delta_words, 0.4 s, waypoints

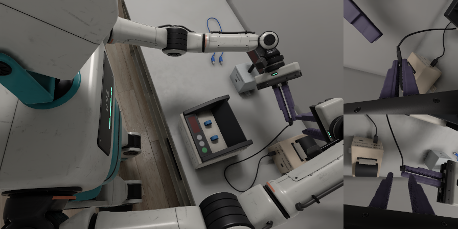R 418 517 213, 20 88 43, -44 -31 84, 35. L 431 586 265, 34 37 -86, -67 74 5, 8. Base. Camera 797, 6 91 41, 100 -6 0

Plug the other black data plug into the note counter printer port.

R right 1 down 1 L right 10 up 22 near 10 tipnear 6 cw 3 tipright 6 close 8 B500500500
